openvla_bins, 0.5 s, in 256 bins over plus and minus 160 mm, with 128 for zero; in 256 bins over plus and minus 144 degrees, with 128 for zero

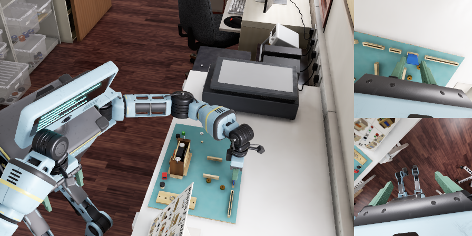R -338 229 1153, -1 76 65, -62 50 -61, 110. L 238 223 1560, -1 76 64, -21 63 -75, 39. Base. Camera 1257, 1 -76 -65

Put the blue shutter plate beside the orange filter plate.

128 128 128 128 128 128 255 128 119 121 128 128 128 56 128 128 128
